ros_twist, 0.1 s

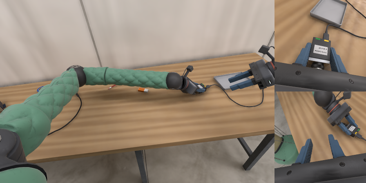R 808 -57 181, -32 74 -59, 91 40 1, 40. L 899 100 24, 74 -40 -54, -48 -88 0, 44. Camera 211 -117 607, 52 55 -65, 65 -75 -11

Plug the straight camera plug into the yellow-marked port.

right_twist: {linear: {x: 0.000, y: 0.000, z: 0.000}, angular: {x: 0.00, y: 0.00, z: 0.00}}
right_gripper: {position: 0.040}
left_twist: {linear: {x: 0.000, y: 0.000, z: -0.005}, angular: {x: 0.00, y: -0.04, z: 0.00}}
left_gripper: {position: 0.072}
